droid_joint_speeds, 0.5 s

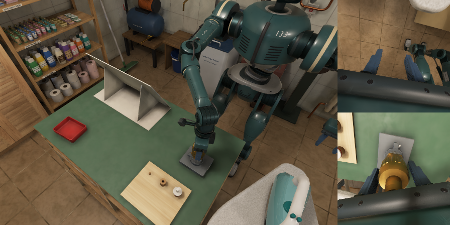R joints 86 -1 -100 48 -87 80 115, 569 3 105, 0 0 -100, -91 -41 0, 65. L joints -37 65 38 133 74 -103 25, 263 406 131, 0 0 -100, 0 -100 0, 50. Torso joints 431. Base. Camera 985 157 805, -53 -40 -75, -60 80 1

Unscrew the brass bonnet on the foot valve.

[0.01, 0.00, -0.01, -0.01, 0.02, 0.00, 1.61, 0.59, 0.00, 0.00, 0.00, 0.00, 0.00, 0.00, 0.00, 0.54, 0.000, 0.000, 0.000, 0.000]
